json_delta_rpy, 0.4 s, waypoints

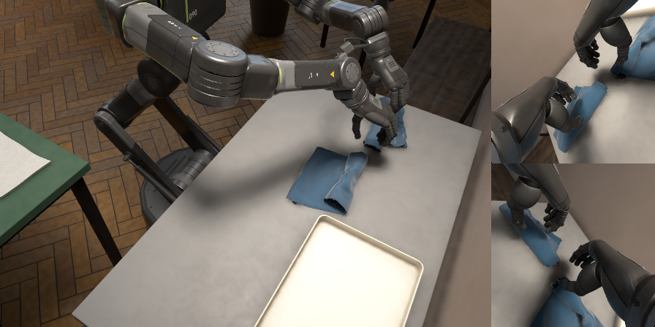R 597 -34 83, 5 2 -100, 91 41 6, 40, tips 15 19 124, 21 74 125, 4 74 126, -12 74 121, -27 76 110. L 591 93 84, 5 -2 -100, -91 40 -5, 40, tips 15 -19 124, 21 -74 125, 4 -74 125, -12 -74 122, -27 -76 109. Base. Camera 640 -800 767, -30 58 -75, 88 48 1

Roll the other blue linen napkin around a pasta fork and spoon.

{"right": {"position": {"x": -75.0, "y": -141.2, "z": -8.6}, "rotation": {"roll": -0.9, "pitch": 2.1, "yaw": -1.3}, "thumb": {"thumb_x": 0.1, "thumb_y": -0.6, "thumb_z": 0.2}, "index": {"index_x": 0.0, "index_y": -0.1, "index_z": 0.0}, "middle": {"middle_x": 0.0, "middle_y": -0.1, "middle_z": 0.0}, "ring": {"ring_x": 0.0, "ring_y": -0.3, "ring_z": 0.2}, "little": {"little_x": 0.0, "little_y": 0.2, "little_z": 0.0}}, "left": {"position": {"x": -66.9, "y": -141.8, "z": -7.7}, "rotation": {"roll": 0.8, "pitch": 2.1, "yaw": -1.6}, "thumb": {"thumb_x": -0.1, "thumb_y": -0.1, "thumb_z": 0.0}, "index": {"index_x": 0.0, "index_y": 0.2, "index_z": 0.0}, "middle": {"middle_x": 0.0, "middle_y": -0.5, "middle_z": 0.1}, "ring": {"ring_x": 0.1, "ring_y": 0.1, "ring_z": 0.0}, "little": {"little_x": -0.7, "little_y": 0.0, "little_z": 0.3}}, "base": {"forward": 0.1, "left": 0.2, "turn_left": 0.0}}
